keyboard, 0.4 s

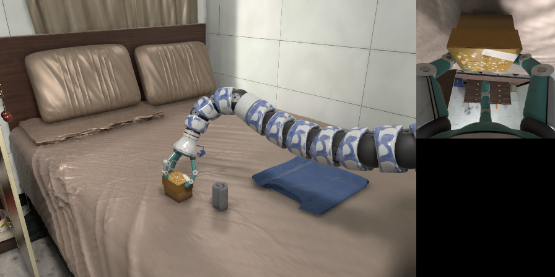R -133 583 1077, -41 85 -34, 31 -22 -92, 83, tips 0 -60 146, 47 30 146, -29 17 145. Camera 668, -1 38 93, 100 2 0

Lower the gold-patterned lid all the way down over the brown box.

> d3 f21 l2 x15
